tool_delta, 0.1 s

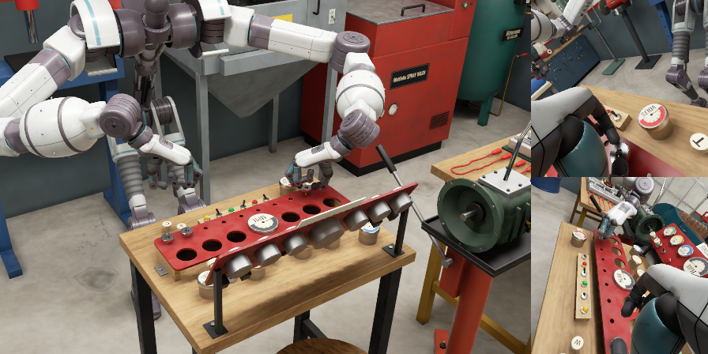R -215 826 1305, 0 100 0, 100 0 5, 20, tips 24 30 133, 25 87 135, 9 54 93. L 143 920 1472, -8 100 1, 100 8 1, 13, tips 24 -34 134, 26 -79 136, 8 -55 79. Base. Camera 1806, 1 51 86, 100 -3 0

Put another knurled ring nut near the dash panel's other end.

R500500500500500500501t500500500i500500500m500500500 L500500505500500500487t501491497i502510496m500500500 B500500500
